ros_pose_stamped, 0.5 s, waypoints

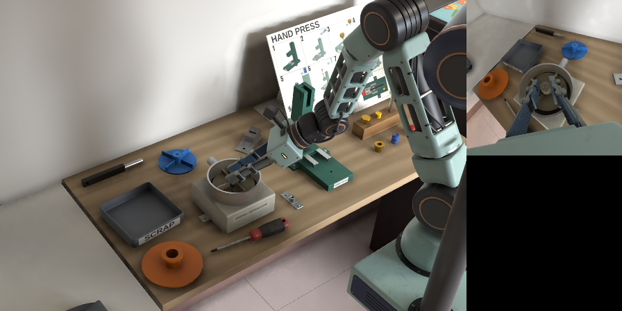R 506 138 892, 52 52 -68, 70 -71 0, 24. Base. Camera -466 935 1949, 61 -49 -63, -61 -79 3
pose: {position: {x: 0.5055, y: 0.1379, z: 0.8916}, orientation: {x: -0.847, y: -0.349, z: -0.372, w: 0.152}}
gripper: {position: 0.0244}
base: {forward: 0.0000, left: 0.0000, turn_left: 0.000}

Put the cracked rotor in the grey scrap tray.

pose: {position: {x: 0.5103, y: 0.1470, z: 0.9380}, orientation: {x: -0.846, y: -0.350, z: -0.372, w: 0.154}}
gripper: {position: 0.0007}
base: {forward: 0.0000, left: -0.0002, turn_left: 0.000}
